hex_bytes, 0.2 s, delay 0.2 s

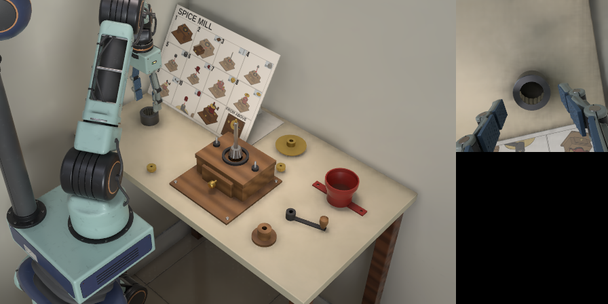R -239 1159 1571, 0 100 -1, -73 1 69, 74. Base. Camera 1240, 0 66 75, 100 0 0

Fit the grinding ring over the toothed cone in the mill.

800800800800800800778800800800
